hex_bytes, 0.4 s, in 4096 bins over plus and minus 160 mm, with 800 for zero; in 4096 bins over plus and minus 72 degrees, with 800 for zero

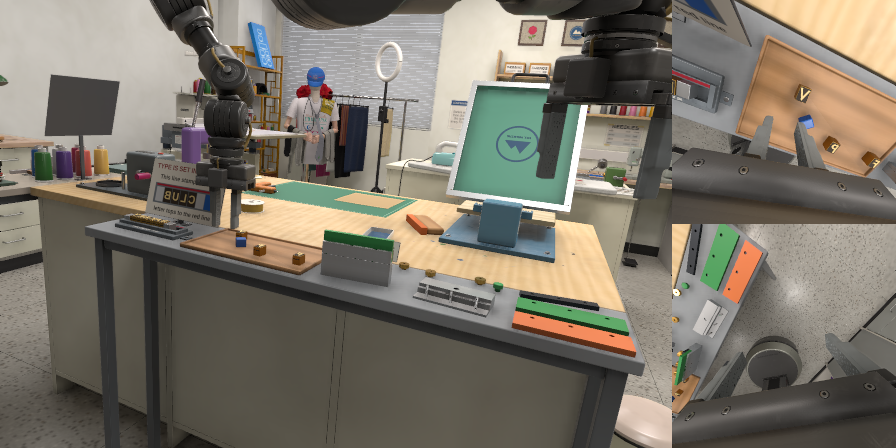R 272 48 486, 0 100 0, 37 0 -93, 110. L -212 243 939, 0 100 0, 97 0 -25, 31. Base. Camera 295, 2 24 97, 100 -8 0

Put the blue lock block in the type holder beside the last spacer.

8008008008008008000007B49877FE800800583B7D800800800
